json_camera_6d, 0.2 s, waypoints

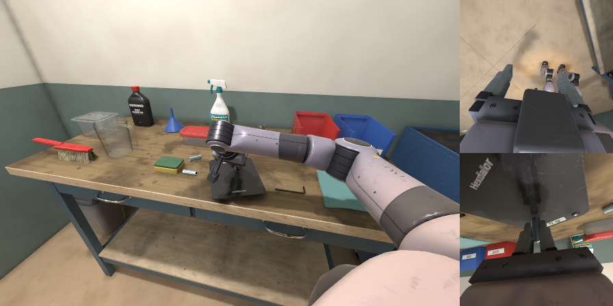R 23 38 611, 22 38 90, -93 -19 30, 17. L -539 163 177, 0 87 49, 85 -26 46, 94. Camera 1290, 0 -87 -49
{"right": {"position": [0.023, 0.038, 0.611], "rotation": [-0.284, 0.907, -0.310, -0.934, -0.189, 0.304], "gripper": 0.017}, "left": {"position": [-0.539, 0.163, 0.177], "rotation": [-0.533, -0.418, 0.736, 0.846, -0.264, 0.462], "gripper": 0.094}}

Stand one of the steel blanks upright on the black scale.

{"right": {"position": [0.023, 0.043, 0.614], "rotation": [-0.285, 0.907, -0.310, -0.933, -0.189, 0.305], "gripper": 0.000}, "left": {"position": [-0.539, 0.163, 0.177], "rotation": [-0.532, -0.418, 0.736, 0.846, -0.264, 0.462], "gripper": 0.094}}
